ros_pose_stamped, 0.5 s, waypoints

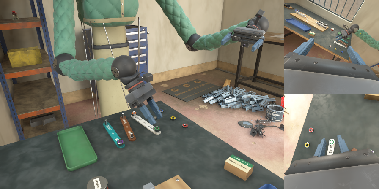R 877 -9 63, 46 38 -80, 64 -77 0, 38. L 789 376 269, 46 -85 -25, -86 -50 11, 110. Camera 1472 -227 433, -88 26 -40, 30 95 -4
right_pose: {position: {x: 0.8765, y: -0.0086, z: 0.0628}, orientation: {x: -0.893, y: -0.322, z: -0.296, w: 0.106}}
right_gripper: {position: 0.0379}
left_pose: {position: {x: 0.7895, y: 0.3762, z: 0.2690}, orientation: {x: 0.701, y: -0.364, z: 0.507, w: 0.344}}
left_gripper: {position: 0.1100}

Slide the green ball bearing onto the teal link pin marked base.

right_pose: {position: {x: 0.8747, y: -0.0027, z: 0.0245}, orientation: {x: -0.890, y: -0.328, z: -0.298, w: 0.109}}
left_pose: {position: {x: 0.7897, y: 0.3761, z: 0.2689}, orientation: {x: 0.701, y: -0.364, z: 0.507, w: 0.344}}
